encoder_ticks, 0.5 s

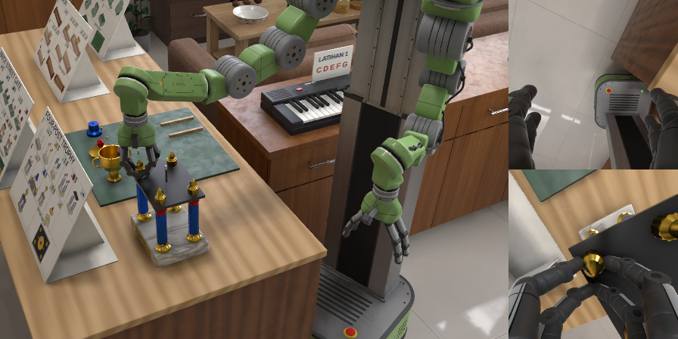R joints 14 34 30 45 127 139 -19, 629 -330 972, 0 0 -100, -67 74 0, 20, tips 18 -17 146, 18 18 146, -18 5 145, -18 -5 145. L joints 10 -32 56 90 117 151 -163, 384 251 901, 0 0 -100, 0 -100 0, 126, tips 18 74 147, 18 -74 147, -18 -74 147, -18 74 147. Torso joints 757. Base. Camera 1532 731 1956, -65 -49 -58, -63 78 4
2202,2436,2385,2558,3492,3628,1836,20,18,-17,146,18,18,146,-18,5,145,-18,-5,145,2164,1688,2682,3073,3379,3771,191,126,18,74,147,18,-74,147,-18,-74,147,-18,74,147,757,0,0,2048

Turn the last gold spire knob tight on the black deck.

2222,2508,2253,2628,3477,3652,2507,5,18,8,133,18,-18,126,-18,-29,122,-18,29,122,2165,1689,2681,3072,3379,3771,191,126,18,74,147,18,-74,147,-18,-74,147,-18,74,147,757,0,0,2048
